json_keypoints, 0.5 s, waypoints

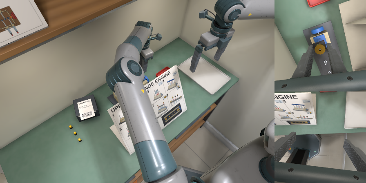R 482 -203 366, 0 0 -100, 0 -100 0, 128. L 735 -35 175, 0 0 -100, -100 0 0, 35. Base. Camera 138 333 977, 49 -27 -83, -49 -87 0
{"right": {"points": [482.3, -203.1, 485.7, 482.1, -128.9, 365.8, 482.1, -276.9, 365.6]}, "left": {"points": [735.7, -35.5, 294.8, 707.9, -35.0, 174.9, 762.9, -35.1, 174.7]}, "base": [0.0, 0.0, 0.000]}

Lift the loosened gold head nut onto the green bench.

{"right": {"points": [482.3, -203.0, 485.6, 482.1, -129.0, 365.6, 482.1, -277.0, 365.6]}, "left": {"points": [734.7, -36.2, 294.8, 725.6, -10.1, 174.8, 745.1, -61.5, 174.8]}, "base": [0.1, -0.1, 0.000]}
